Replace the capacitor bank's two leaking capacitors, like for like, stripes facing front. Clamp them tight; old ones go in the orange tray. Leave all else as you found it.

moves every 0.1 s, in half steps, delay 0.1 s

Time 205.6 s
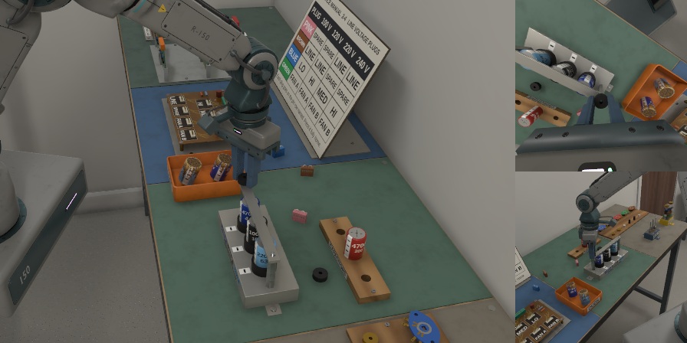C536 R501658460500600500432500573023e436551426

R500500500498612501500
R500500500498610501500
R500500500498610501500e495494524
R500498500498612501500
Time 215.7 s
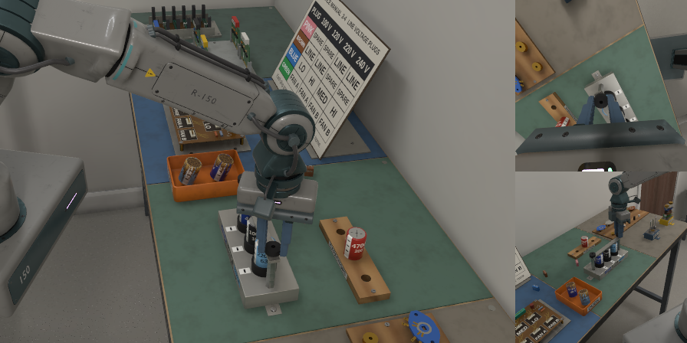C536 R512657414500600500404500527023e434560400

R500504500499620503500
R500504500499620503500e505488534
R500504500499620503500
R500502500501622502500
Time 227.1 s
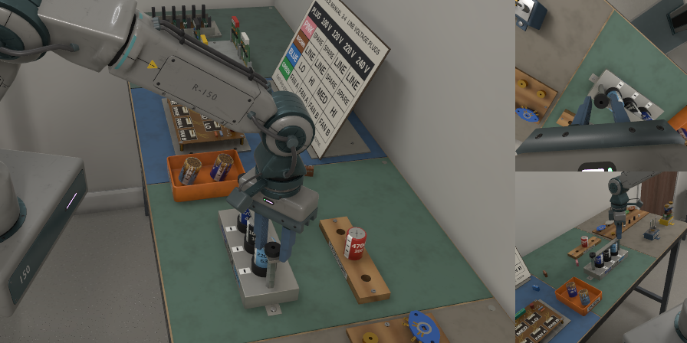C536 R512657414500600500413500549034e435559404

R500500500502382499500
R500500500502382499500
R500500500502382499500
R500500500500382500500e499530457
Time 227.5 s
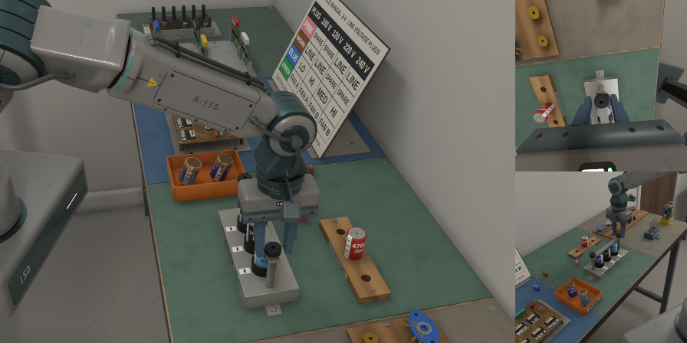C536 R512657414500600501405500469034e434563396

R500500500500388500500
R502502499500426500500
R500500500
hold
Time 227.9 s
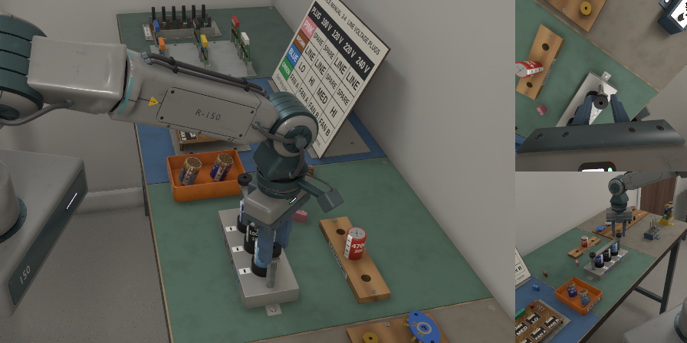C536 R512657414500600500442500419034e434569388

hold
hold
R500500500500512500481
R500500500500530500500
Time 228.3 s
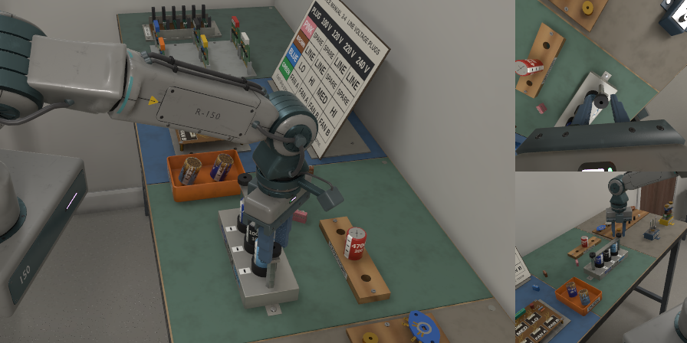C536 R512657414500600500441500419034e434569389

R500500500500564500500
R500500500500596500500
R500500500500614500500
R500500500498618501500e503476537
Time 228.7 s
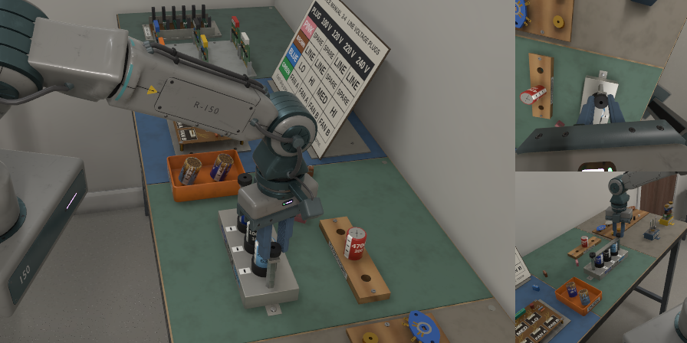C536 R512657414500600501410500457023e434565393

R500500500498620501500
R500500500498620501500
R501500502498618501500
R501500502499618503500
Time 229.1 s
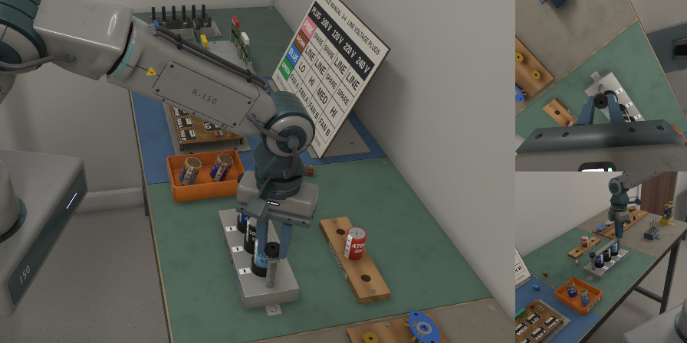C536 R512657414500600500408500538023e435560400

R503500501501618502500
R502500499500618500500e504488532
R502500499498618501500
R502500499498618501500
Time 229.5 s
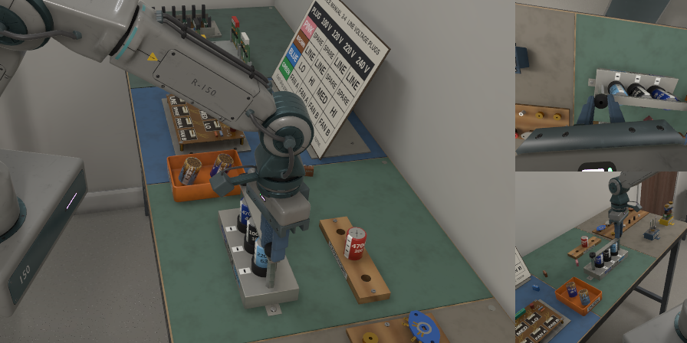C536 R512657414500600500465500594023e435557408

R502500499498620501500
R502500499498618501500
R502500499498618501500
R502500499498618501500e507496528
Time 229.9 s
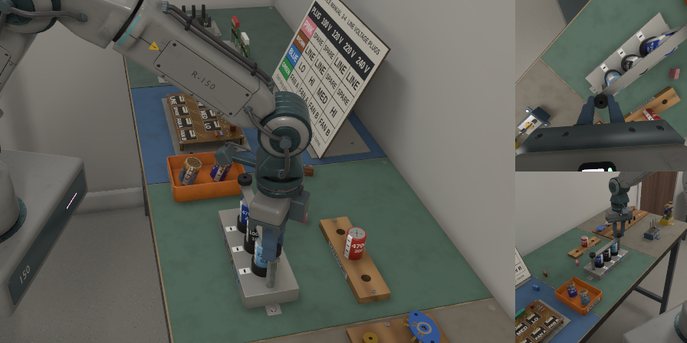C536 R512657414500600501546499589023e436555416

R502500499498620501500
R502500499499618503500
R502500499499618503500
R502500499499618503500
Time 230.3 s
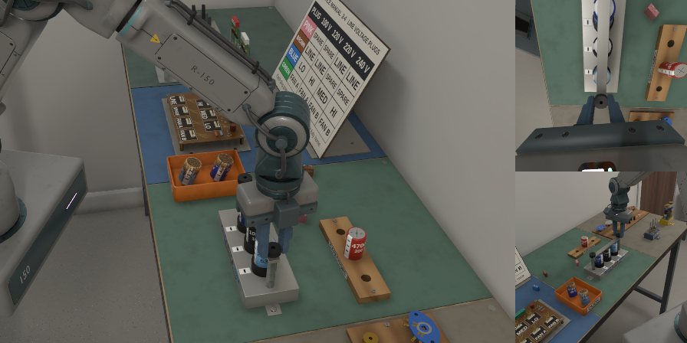C536 R512657414500600501596499526023e437553422

R502500499499618503500
R502500499499618503500
R502500499499618503500e508500526
R501500497499618503500
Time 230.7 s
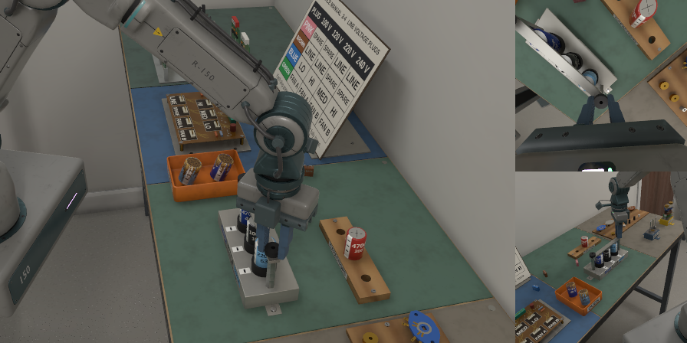C536 R512657414500600501590500456023e439553428

R499500498499620503500
R499500498499612503500
R500500500498572501500
R500500500498530501500
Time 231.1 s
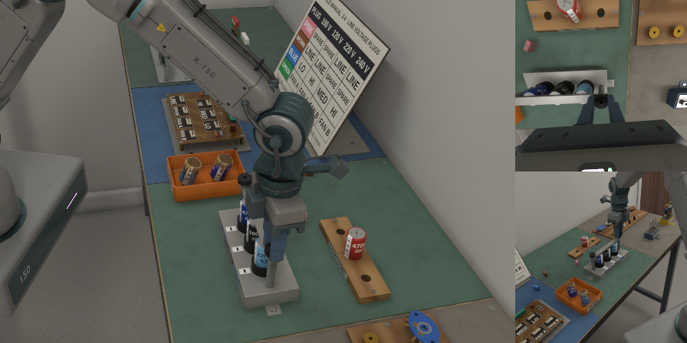C536 R512657414500600501529501404023e440553434

hold
hold
R499500498500486500511
R499500498500468500500
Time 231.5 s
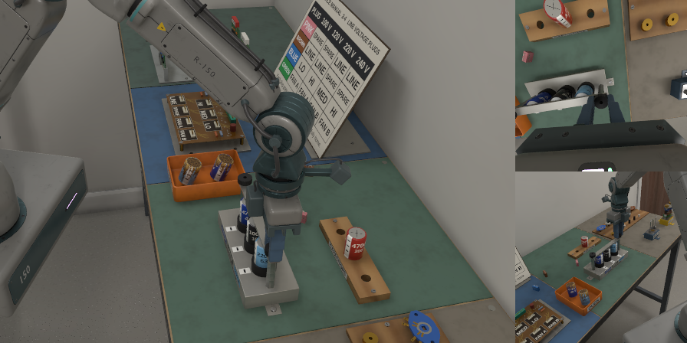C536 R512657414500600501517501401023e440553435

R500500500500436500500
R501500502500404500500e496500472
R500500500500386500500
R499500498500382500500
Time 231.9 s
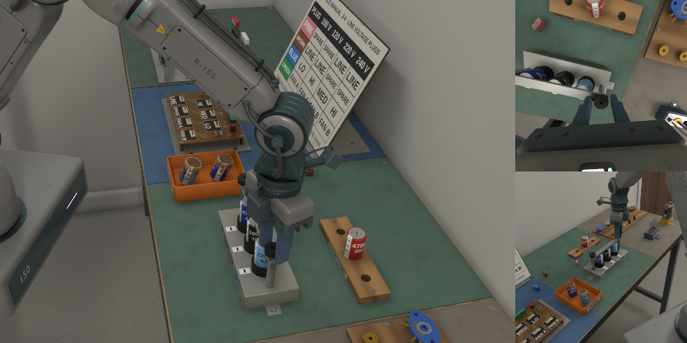C536 R512657414500600500563500422034e440553432

R500500500500382500500
R500500500502382499500
R500500500502382499500
R499500498502380499500e493504463
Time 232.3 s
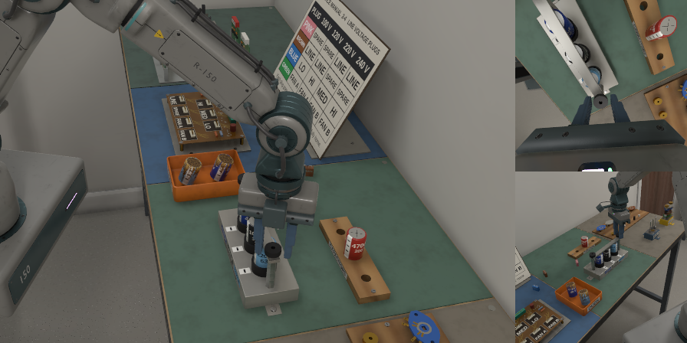C536 R512657414500600500600500493034e438553426

R500500500500380500500
R500500500500382500500
R500500500500382500500
R498500501502382499500
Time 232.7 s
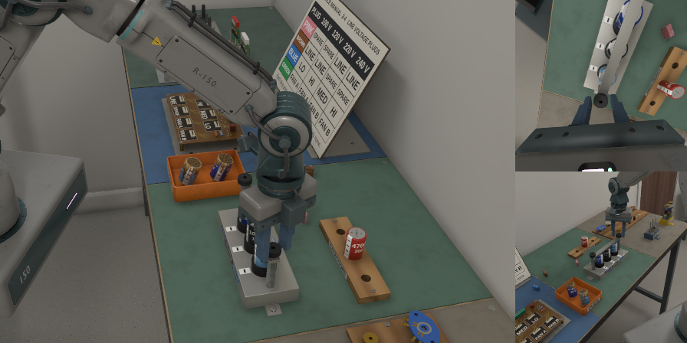C536 R512657414500600500572500569034e437554420

R499500498502382499500
R500500500500382500500e494512462
R500500500500382500500
R500500500500382500500
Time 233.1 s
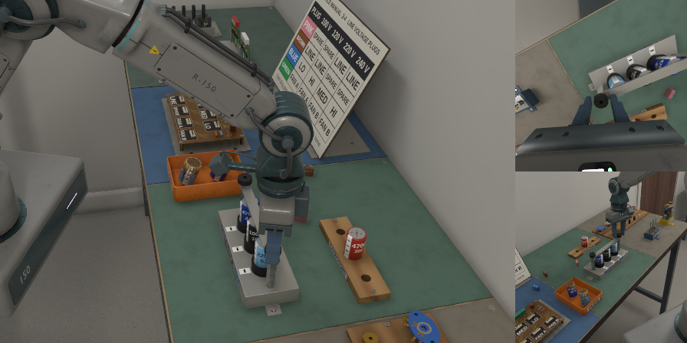C536 R512657414500600500498500600034e436555413

R500500500502382499500
R501500502502382499500
R500500500500382500500
R500500500500382500500e497520458
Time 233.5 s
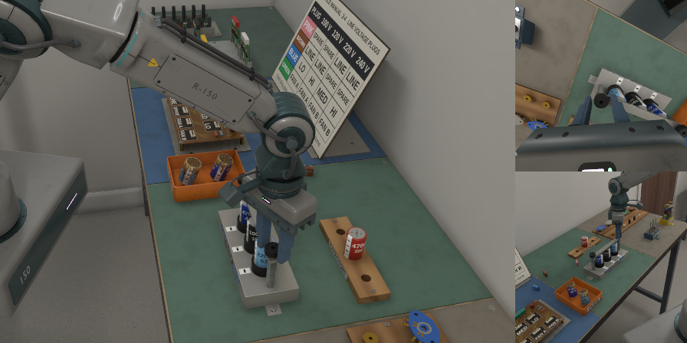C536 R512657414500600501425500566034e435558406

R498500501500380500500
R499500498502382499500
R500500500502382499500
R501500502502382499500
